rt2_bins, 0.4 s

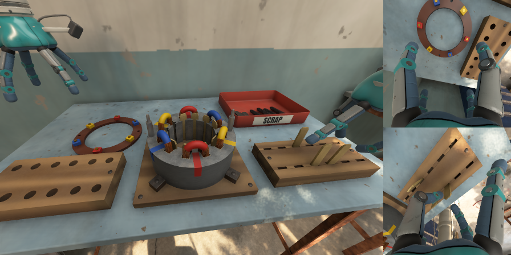R 374 -314 948, 0 0 -100, -99 -12 0, 25, tips 0 -19 123, 93 0 112, 0 19 123, -92 0 112. L 488 323 1017, -1 0 -100, -39 -92 0, 126, tips 0 73 123, 73 0 123, 0 -72 123, -73 0 123. Base. Head 0 36. Camera 164 0 1127, 81 0 -58, 0 -100 0

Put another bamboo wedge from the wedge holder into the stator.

0 129 127 114 128 128 128 231 128 131 128 128 128 128 128 125 128 128 128 128 128 128 128 128 128 128 0 128 128 128 128 128 128 128 128 128 128 128 128 128 128 128 128 128
